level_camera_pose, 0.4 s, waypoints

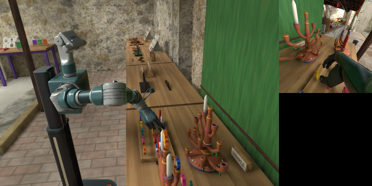R 76 626 943, 50 86 0, 23 -14 -96, 30, tips 15 24 124, 24 70 126, 6 70 125, -10 40 66, -21 39 60. Base. Camera 759, -2 40 92, 100 6 0
R519656486550586500523486404030t500500500i500500500m500500500r500500500l500500500 B500500500

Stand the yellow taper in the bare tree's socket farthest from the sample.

R524665486550586499523486404028t500502500i500498500m500498500
